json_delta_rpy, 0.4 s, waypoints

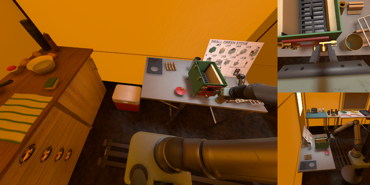R 437 -329 133, 55 2 -84, 4 -100 0, 22. Base. Camera 3 160 667, 56 7 -82, 13 -99 0

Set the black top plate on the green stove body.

{"arm": {"position": {"x": -19.4, "y": 1.5, "z": 22.0}, "rotation": {"roll": 0.0, "pitch": 0.0, "yaw": -0.5}}, "base": {"forward": 0.0, "left": 0.2, "turn_left": 0.0}}
